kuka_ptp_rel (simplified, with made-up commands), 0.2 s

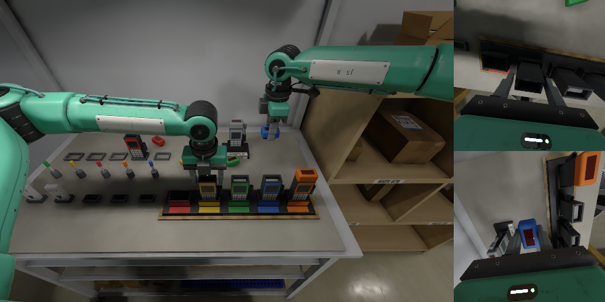R joints 112 26 -107 91 -71 83 -34, 616 -97 219, 1 -1 -100, -100 -8 -1, 32. L joints 99 33 -97 118 95 -85 89, 475 87 139, 0 0 -100, 7 -100 0, 64. Torso joints 613. Base. Camera 140 6 570, 73 5 -68, 7 -100 0

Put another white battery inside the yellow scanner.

R: PTP_REL {A1 0.21, A2 0.73, A3 -0.14, A4 2.17, A5 -0.21, A6 -0.51, A7 1.34}
R: GRIP(0.3)
L: PTP_REL {A1 1.87, A2 0.73, A3 1.51, A4 0.10, A5 2.52, A6 -1.62, A7 -0.60}
SET_torso({t1 2.7})
